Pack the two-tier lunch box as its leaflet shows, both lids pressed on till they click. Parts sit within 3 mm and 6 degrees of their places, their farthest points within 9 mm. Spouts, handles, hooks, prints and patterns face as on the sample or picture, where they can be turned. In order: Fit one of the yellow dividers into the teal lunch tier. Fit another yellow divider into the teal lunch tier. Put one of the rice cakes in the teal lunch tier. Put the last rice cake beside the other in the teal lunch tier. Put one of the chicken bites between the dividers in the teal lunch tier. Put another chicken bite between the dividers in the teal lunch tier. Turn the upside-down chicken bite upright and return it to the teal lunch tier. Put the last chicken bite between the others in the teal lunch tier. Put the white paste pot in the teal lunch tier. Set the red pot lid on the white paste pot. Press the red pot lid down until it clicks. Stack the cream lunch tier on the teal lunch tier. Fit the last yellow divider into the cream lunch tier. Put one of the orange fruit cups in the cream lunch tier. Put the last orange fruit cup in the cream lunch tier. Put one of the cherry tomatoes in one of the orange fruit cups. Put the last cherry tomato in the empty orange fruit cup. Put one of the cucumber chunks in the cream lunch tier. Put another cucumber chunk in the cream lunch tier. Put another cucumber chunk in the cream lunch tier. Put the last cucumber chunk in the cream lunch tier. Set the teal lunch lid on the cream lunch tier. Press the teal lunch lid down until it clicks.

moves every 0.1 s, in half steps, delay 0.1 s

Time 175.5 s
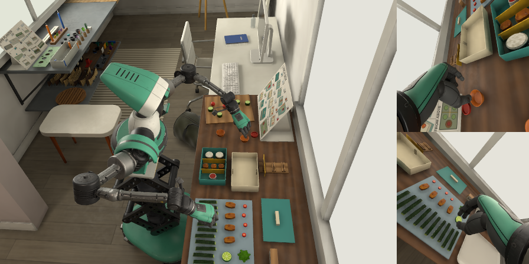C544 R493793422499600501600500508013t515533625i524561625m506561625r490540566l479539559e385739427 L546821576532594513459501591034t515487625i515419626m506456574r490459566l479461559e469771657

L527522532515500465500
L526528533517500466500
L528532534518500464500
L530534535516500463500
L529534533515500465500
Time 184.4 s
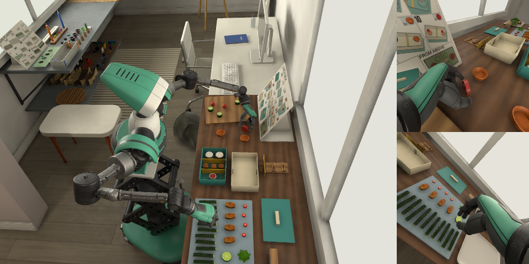C544 R493793422499600501600501508013t515533625i524561625m506561625r490540566l479539559e385739427 L551836601465581452420501560035t515488625i515419626m506457574r490460566l479461559e469780655

L494494494531500477500
L494494494531500477500
L493494493530498479500
L493494493531500477500
L493496493531500477500
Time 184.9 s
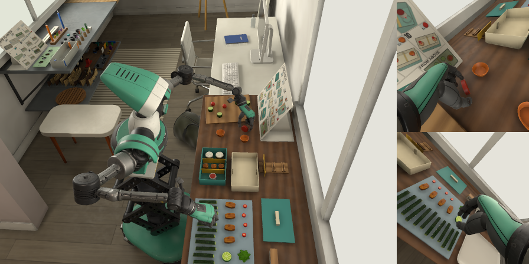C544 R493793422499600501600500508013t515533625i524561625m506561625r490540566l479539559e385739427 L550835601486597480420500559035t515488625i515419626m506457574r490460566l479461559e463774661

L494496494531500477500e491484506
L494498494531500477500e495484504
L494498494531500477500
L494502494531500477500
L496502495531500477500
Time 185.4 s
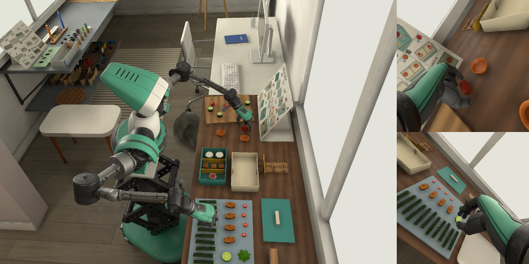C544 R493793422499600501600500508013t515533625i524561625m506561625r490540566l479539559e385739427 L550834600506600507420501560035t515488625i515419626m506457574r490460566l479461559e461771662

L496502495533500478500
L496504495533500478500
L496506495531500477500
L498506496531500477500
L498504496531500477500
